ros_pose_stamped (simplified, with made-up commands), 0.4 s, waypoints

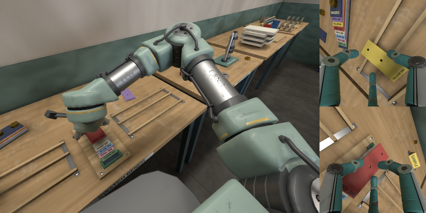R 516 -1 80, 60 11 -79, 51 -82 27, 41, tips 0 -31 146, 19 11 144, -26 19 146. L 468 332 57, 50 7 -87, -29 -92 -25, 72, tips 0 44 146, 38 -22 146, -38 -22 147. Base. Camera 96 -43 465, 63 -40 -67, -53 -85 0
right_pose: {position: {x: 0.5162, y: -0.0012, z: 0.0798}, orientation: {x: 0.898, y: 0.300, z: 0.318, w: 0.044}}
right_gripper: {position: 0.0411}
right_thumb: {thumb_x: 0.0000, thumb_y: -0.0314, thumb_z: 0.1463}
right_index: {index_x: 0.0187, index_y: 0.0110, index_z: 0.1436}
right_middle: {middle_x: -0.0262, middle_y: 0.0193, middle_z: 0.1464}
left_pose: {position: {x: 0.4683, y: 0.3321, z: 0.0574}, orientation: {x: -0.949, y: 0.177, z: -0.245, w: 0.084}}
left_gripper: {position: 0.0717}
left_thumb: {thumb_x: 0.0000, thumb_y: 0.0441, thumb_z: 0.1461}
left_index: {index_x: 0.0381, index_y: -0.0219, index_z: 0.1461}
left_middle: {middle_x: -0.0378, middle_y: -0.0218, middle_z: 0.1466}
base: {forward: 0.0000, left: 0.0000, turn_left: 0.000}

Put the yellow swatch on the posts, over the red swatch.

right_pose: {position: {x: 0.5164, y: -0.0018, z: 0.0718}, orientation: {x: 0.898, y: 0.300, z: 0.319, w: 0.044}}
right_gripper: {position: 0.0263}
right_thumb: {thumb_x: 0.0000, thumb_y: -0.0256, thumb_z: 0.1446}
right_index: {index_x: 0.0184, index_y: 0.0109, index_z: 0.1435}
right_middle: {middle_x: -0.0202, middle_y: 0.0117, middle_z: 0.1439}
left_pose: {position: {x: 0.4671, y: 0.3320, z: 0.0352}, orientation: {x: -0.949, y: 0.177, z: -0.246, w: 0.083}}
left_gripper: {position: 0.0495}
left_thumb: {thumb_x: 0.0000, thumb_y: 0.0321, thumb_z: 0.1461}
left_index: {index_x: 0.0281, index_y: -0.0159, index_z: 0.1461}
left_middle: {middle_x: -0.0275, middle_y: -0.0156, middle_z: 0.1467}
base: {forward: 0.0001, left: -0.0002, turn_left: 0.000}
